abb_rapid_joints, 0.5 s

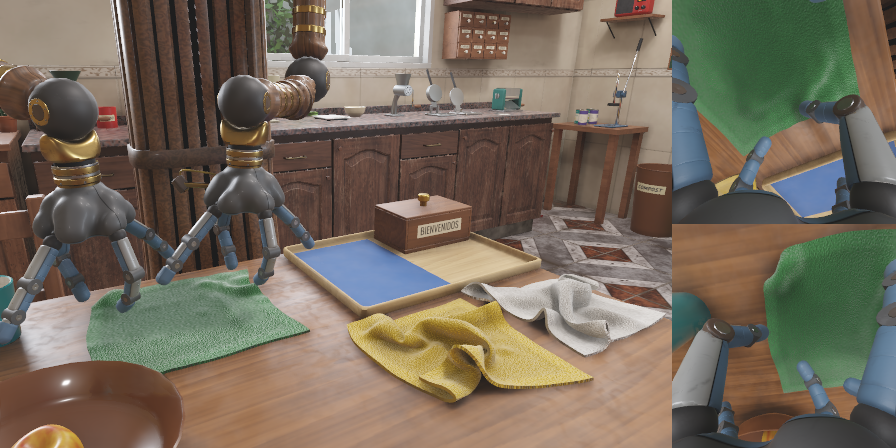R joints 89 46 -131 105 36 -73 3, 422 -305 64, -1 2 -100, 80 60 0, 66, tips 0 -43 179, 145 0 157, 0 43 179, -146 0 157. L joints 69 -1 -109 92 2 -89 55, 431 -77 68, 1 -6 -100, -97 -25 1, 66, tips 0 43 179, 146 0 157, 0 -43 179, -146 0 157. Torso joints 608. Base. Camera 1167 -307 389, -83 47 -30, 49 87 0
T_ROB_R: MoveAbsJ [89.4,46.1,-130.7,104.6,36.1,-73.4,3.3], vmax, fine, tool0;
T_ROB_R: g_MoveTo 65.9;
T_ROB_R: Set_thumb [0.0,-42.8,179.0];
T_ROB_R: Set_index [145.5,0.0,157.4];
T_ROB_R: Set_middle [0.3,42.6,178.6];
T_ROB_R: Set_ring [-146.3,0.0,157.3];
T_ROB_L: MoveAbsJ [68.7,-0.8,-108.7,91.6,1.6,-89.2,54.5], vmax, fine, tool0;
T_ROB_L: g_MoveTo 65.7;
T_ROB_L: Set_thumb [0.0,42.7,179.2];
T_ROB_L: Set_index [146.1,0.2,157.4];
T_ROB_L: Set_middle [0.1,-42.6,179.0];
T_ROB_L: Set_ring [-145.7,0.3,157.2];
Set_torso [608.2];
Set_base [0.0,0.0,0.0];

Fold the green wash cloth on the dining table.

T_ROB_R: MoveAbsJ [92.5,42.8,-128.5,103.5,35.5,-75.3,10.8], vmax, fine, tool0;
T_ROB_R: g_MoveTo 65.5;
T_ROB_R: Set_thumb [0.0,-43.0,179.0];
T_ROB_R: Set_index [145.4,0.0,157.4];
T_ROB_R: Set_middle [0.3,42.7,178.5];
T_ROB_R: Set_ring [-146.4,0.0,157.5];
T_ROB_L: MoveAbsJ [70.3,-5.0,-107.7,89.8,-2.5,-88.6,51.6], vmax, fine, tool0;
T_ROB_L: g_MoveTo 65.6;
T_ROB_L: Set_thumb [0.0,43.0,179.3];
T_ROB_L: Set_index [146.3,0.2,157.8];
T_ROB_L: Set_middle [0.1,-43.0,179.1];
T_ROB_L: Set_ring [-145.8,0.3,157.1];
Set_base [0.1,0.0,0.0];
